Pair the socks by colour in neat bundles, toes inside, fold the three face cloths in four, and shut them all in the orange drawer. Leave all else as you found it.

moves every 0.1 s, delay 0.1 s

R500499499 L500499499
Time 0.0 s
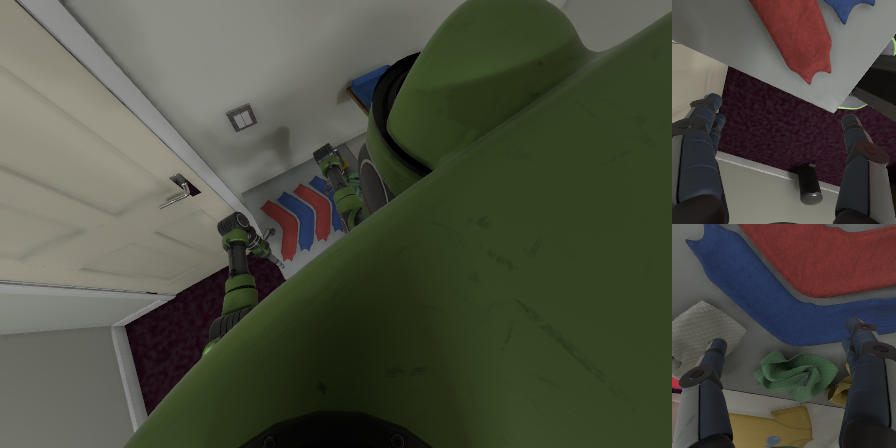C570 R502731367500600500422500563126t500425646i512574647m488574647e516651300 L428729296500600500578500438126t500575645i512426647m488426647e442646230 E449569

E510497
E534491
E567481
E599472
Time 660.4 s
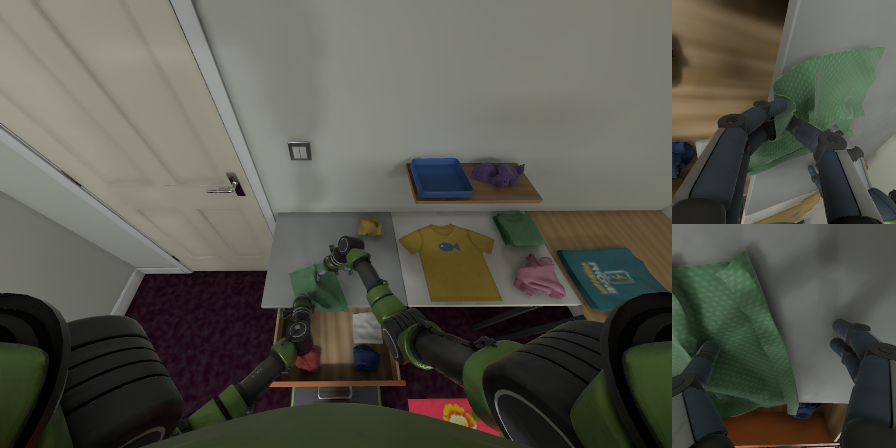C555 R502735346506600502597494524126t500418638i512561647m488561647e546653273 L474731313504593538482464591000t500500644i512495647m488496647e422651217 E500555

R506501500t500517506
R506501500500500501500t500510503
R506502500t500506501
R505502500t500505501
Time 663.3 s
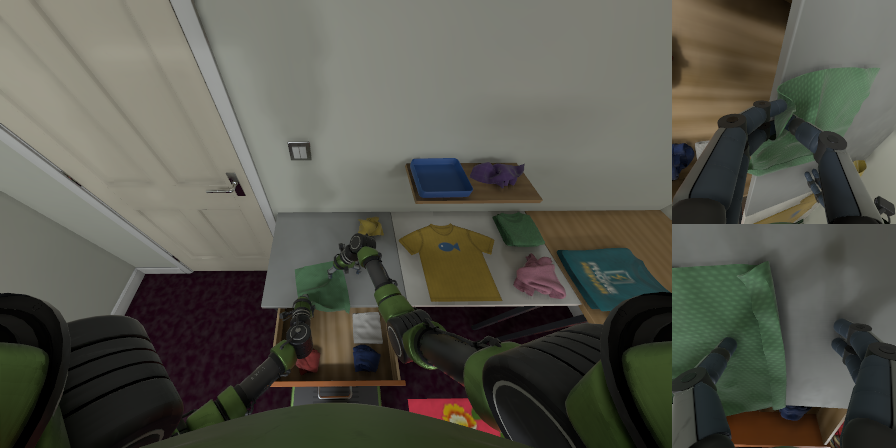C555 R510736348503600501597497524107t500437645i512561647m488562647e548653273 L473731312504591540481461590000t500500644i512495647m488496647e421651217 E500555

R500500499 L495507482517496502500
L495507482519496503500
L496507482519496504500
L497507484519497506500
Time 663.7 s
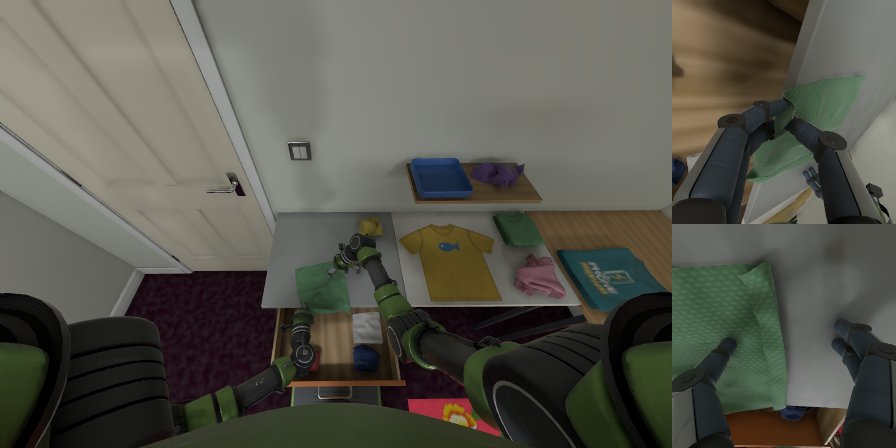C555 R510736348503600501597497524107t500437645i512561647m488562647e548653273 L472734307499583556479445581000t500500644i512494647m488496647e414650224 E500555

L497507485518497507500t500473481
L497507486517498508500
L498506488513498507500
L498504491510498505500
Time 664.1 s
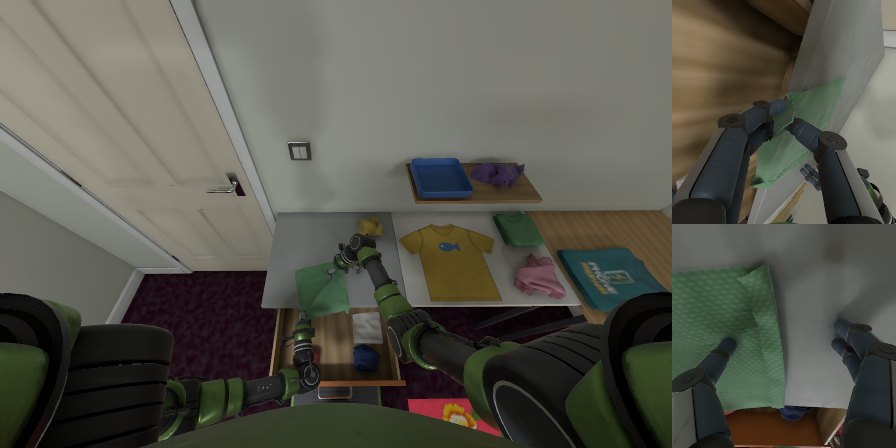C555 R510736348503600501597497524107t500437645i512561647m488562647e548653273 L470736302491568573482427566000t500500644i512494647m488496647e416653238 E500555

L499503494
Rt500500501
hold
L500500499500500501500
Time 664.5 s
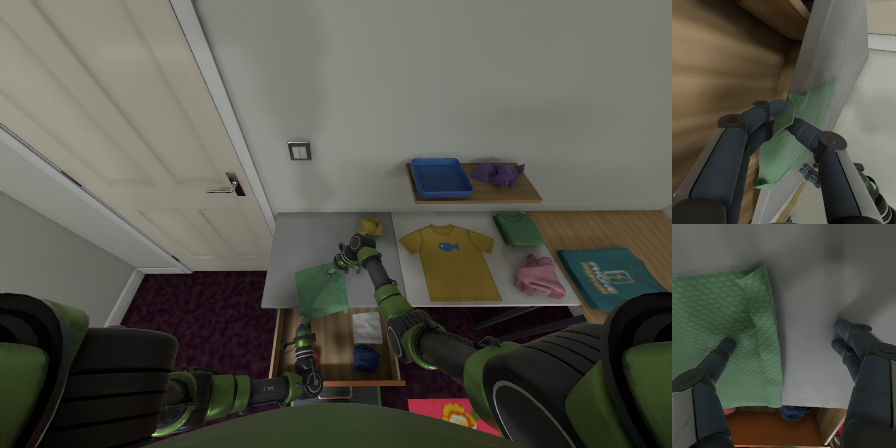C555 R510736348503600501597497524108t500437645i512561647m488562647e548653273 L470737301489564576483424562000t500500644i512494647m488496647e419654241 E500555

hold
L500499499
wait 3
Lt500477484i500522487m500520488
Rt500501500 Lt500497495i500505495m500503496
Lt500519501i500485499m500484500
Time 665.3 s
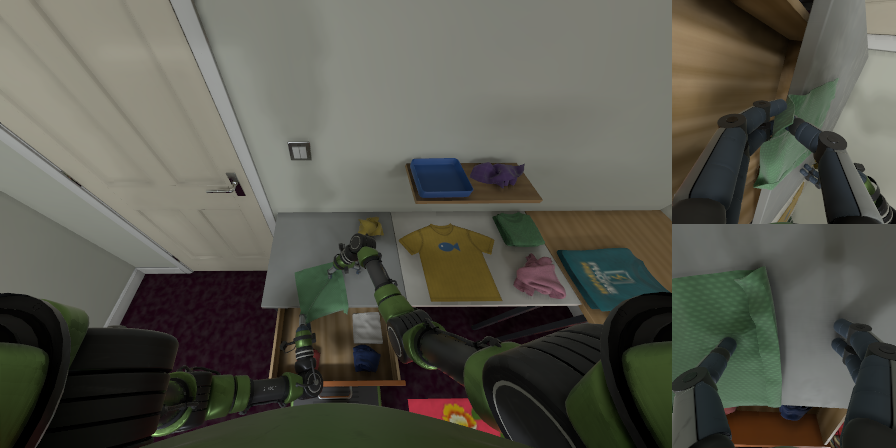C555 R510736348503600501597497524108t500437646i512561647m488562647e548653273 L470737301488564576483424562000t500500644i512494647m488496646e419654241 E500555

Rt500501499 Lt500525502i500483499m500481500
Lt500528503i500477500m500477501
Lt500520501m500484500
Lt500509500i500492500m500492500
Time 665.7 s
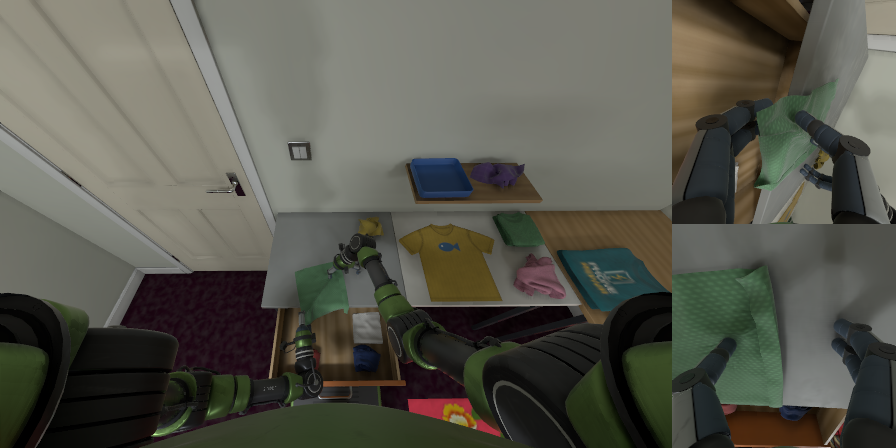C555 R510736348503600501597497524107t500437645i512561647m488562647e548653273 L470737301488564576483424562035t500527645i512474646m488475646e419654241 E500555

Lt500503500
Li500500501
Rt500500501
Lt500499500
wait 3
R501493499500500499500t500508500i500491500m500492500 L502500493
R502485499501498498500t500512500i500488500m500488500 L504499487
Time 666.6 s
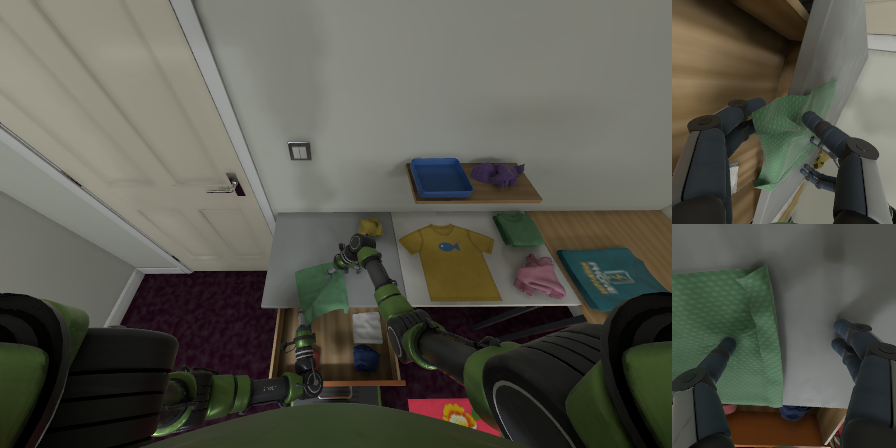C555 R510736348503600501597497524108t500437646i512561647m488562647e548653273 L470737301488564576483424562040t500529645i512472647m488472646e419654241 E500555

R504477498503495497500t500512500i500488500m500488500 L505497483500500499500
R505474497505492497500t500511500i500488500m500488500 L505496482499499498500
R507476496507487497500t500512500i500488500m500488500 L505493485498497496500
R510480495508483498500t500512500i500488500m500488500 L504491489496496493500
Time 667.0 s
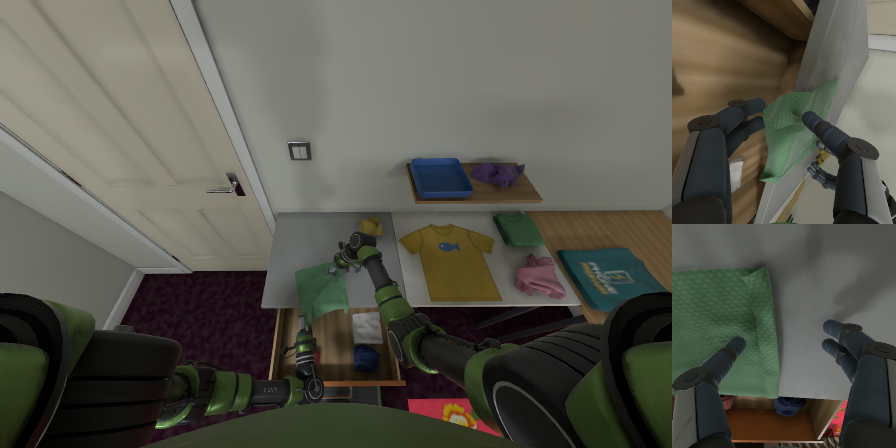C555 R511730348505600504596494528083t500449646i512549646m488549647e549654270 L471736296489565575482424563040t500529645i512472647m488472646e419654244 E500555

R511485494508480499500t500512500i500488500m500488500 L503489493495495492500
R513487493509478499500t500512500i500488500m500488500 L501489496495495491500
R513489492509478499500t500512500i500488500m500488500 L501488498495494491500
R513489492509478499500t500512500i500489500m500488500 L501488499495494491500
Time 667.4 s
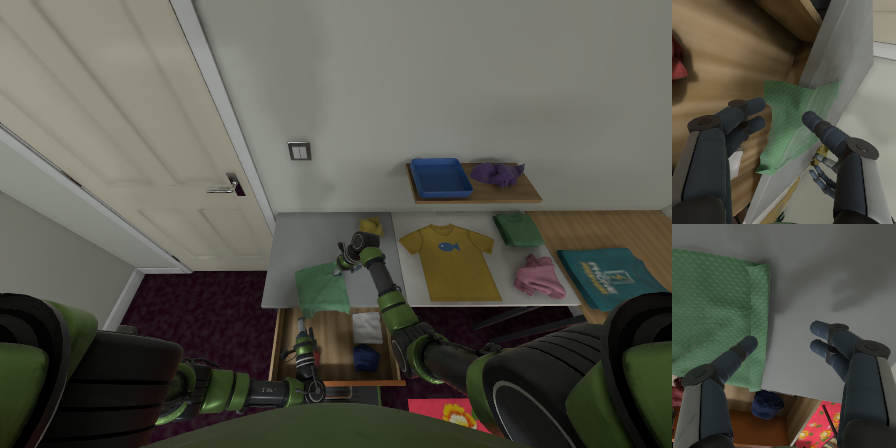C555 R514724346505599514588489546055t500463646i512535647m488535647e551656265 L472733294491569572473429565040t500529645i512472647m488472646e416653245 E500555

R513490492509478498500t500508498i500494499m500494499 L501487499495494491500
R513490492509478498500t500503500i500498500m500497500 L502487499496495490500
R513490492509478499500t500507498i500495499m500495499 L502487500496495490500
R513490492509478499500t500516495i500488497m500487497 L501488500495495490500
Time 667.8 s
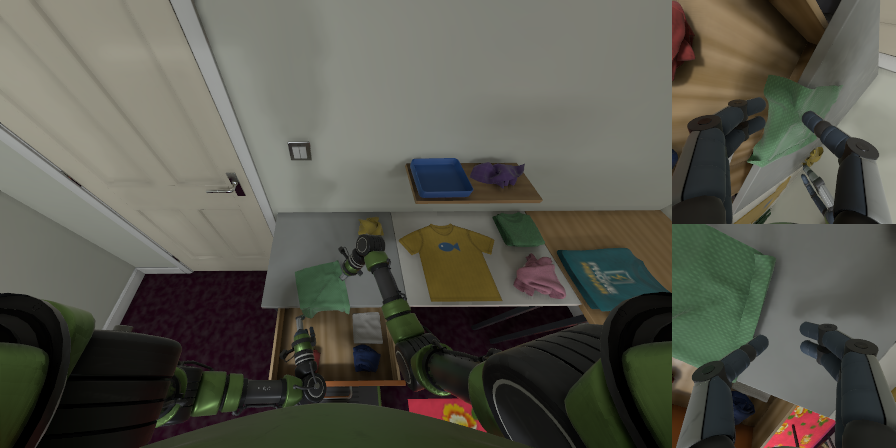C555 R518721344502597525574482565034t500474645i512525646m488525646e553657259 L472729294494574567462436567040t500529645i512472647m488472646e412651244 E500555

R513491492509478499500t500503500i500498500m500497500 L502488501495495491500
R512492492509478498500t500496502m500502501 L502489503495494491500
R512493492507478496500i500505502 L503490506494492491500
R512494491506478494500 L504491509494489491500
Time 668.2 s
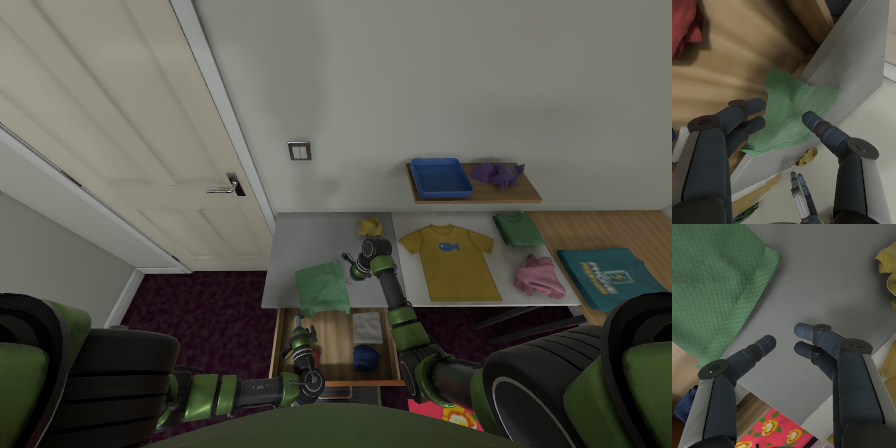C555 R523718342494593536553472581026t500479645i512522646m488521646e555658252 L473725294498579562450446567040t500529645i512472647m488472646e408650239 E500555

R511495491505478492500 L505492512493488491500
R511496491504478491500 L505493514493487492500
R510496491504478491500 L505493516492487492500
R510496491504478491500 L506493516492487492500
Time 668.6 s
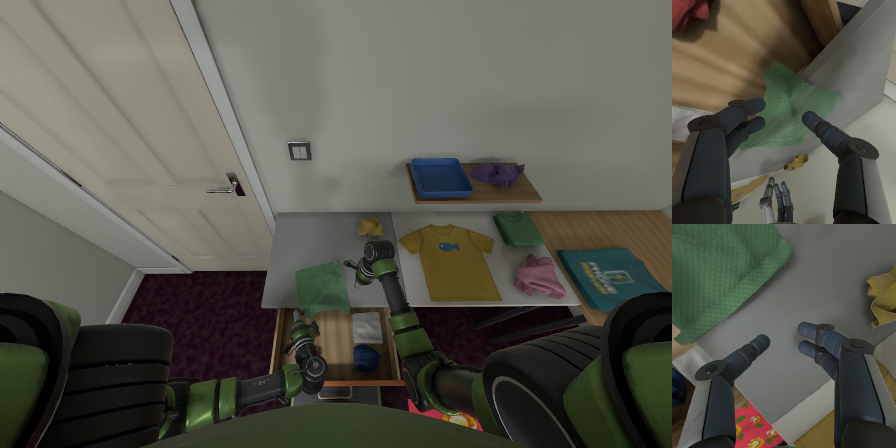C555 R526716340493592539528464589030t500476646i512523647m488523647e555658249 L474723298498584555436457564040t500529645i512472647m488472646e412651233 E500555

R511497491504478491500 L505494516492487492500
R511497491504478491500 L506494516492487491500
R510497491504478491500 L505494516492487491500
R510496491504478491500 L505493516492487491500
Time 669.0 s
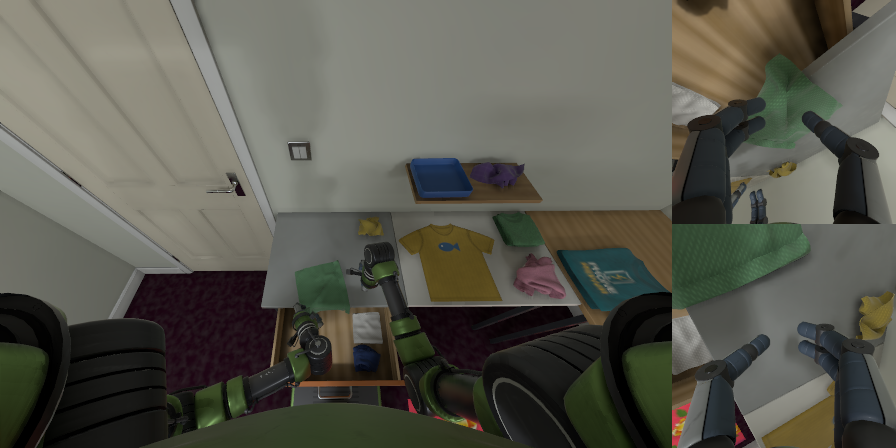C555 R530715337492591541502459591030t500476646i512523647m488523647e556658246 L476722304499589546424469557040t500529645i512472647m488472646e418652228 E500555

R510496491504478491500 L505493517493487492500
R510497491504478491500 L505494516493487492500
R511497491505478491500 L505494516492487492500
R511497491505478491500 L505495516492486492500
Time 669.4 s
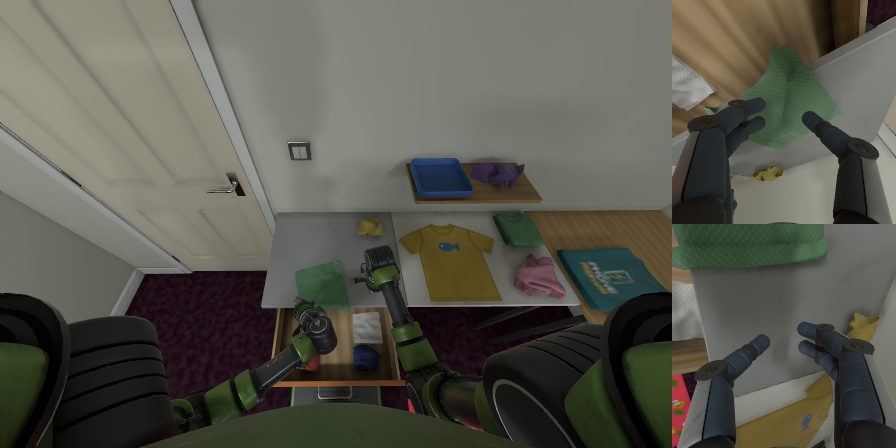C555 R532714335490590543479456587030t500476646i512523647m488523647e557658243 L478720308501592540415480548040t500529645i512472647m488472646e424654228 E500555

R510497491504478491500 L505496516492486493500
R509497491504478491500 L506497516493487494500
R508498491503478491500 L505499515493487496500
R507499491502478491500 L506501515493487497500
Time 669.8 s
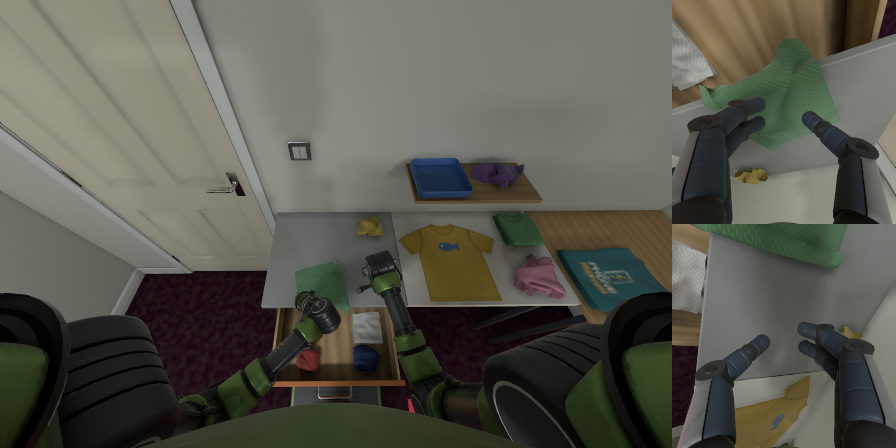C555 R536713332487589545451455575030t500476646i512523647m488523647e559658237 L479719314504595531406493534040t500529645i512472647m488472646e434656232 E500555

R507499491502478490500 L505503514492487498500
R507499491502478490500 L506504514492487499500
R506499491502478490500 L505504514493487499500
R506499491502479490500 L506504514493487499500
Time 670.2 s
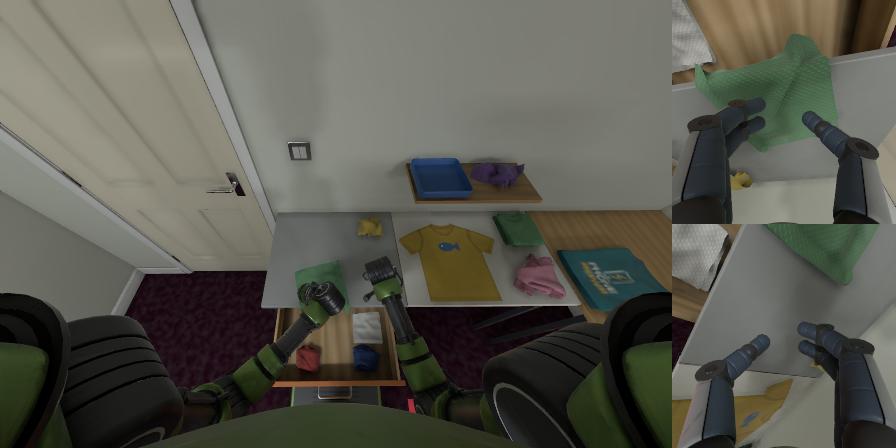C555 R538713329486589543429460558030t500476646i512523647m488523647e560657233 L481720319502597523402497521040t500529645i512472647m488472646e442658239 E500555

R506500491503479490500 L505504514493487499500
R506499492503479490500 L506505514493487500500
R506500491502478490500 L505505514493488500500
R506499491502478490500 L505504514493488499500
